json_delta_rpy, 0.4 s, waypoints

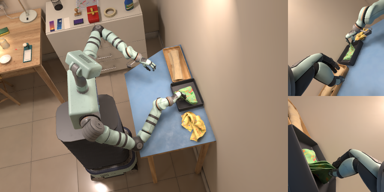R 656 -25 77, 65 6 -76, 69 38 62, 1, tips 13 28 106, 19 42 106, 2 41 107. L 486 218 133, 33 -18 -93, -82 44 -38, 20, tips 13 -23 105, 18 -56 105, 3 -55 105. Base. Camera 353 -902 1616, 2 53 -85, 98 -19 -9

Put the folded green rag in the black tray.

{"right": {"position": {"x": -3.7, "y": -7.2, "z": -27.3}, "rotation": {"roll": -3.7, "pitch": 6.7, "yaw": 0.7}, "grip": 0.00, "thumb": {"thumb_x": 1.3, "thumb_y": 17.0, "thumb_z": -5.1}, "index": {"index_x": -2.2, "index_y": -9.4, "index_z": -3.7}, "middle": {"middle_x": 1.3, "middle_y": -6.1, "middle_z": -3.5}}, "left": {"position": {"x": -0.4, "y": 0.2, "z": -0.3}, "rotation": {"roll": 0.1, "pitch": 0.4, "yaw": -0.6}, "thumb": {"thumb_x": 0.0, "thumb_y": -0.1, "thumb_z": -0.1}, "index": {"index_x": 0.0, "index_y": -0.1, "index_z": 0.0}, "middle": {"middle_x": 0.0, "middle_y": 0.2, "middle_z": 0.0}}, "base": {"forward": 0.0, "left": 0.4, "turn_left": 0.0}}
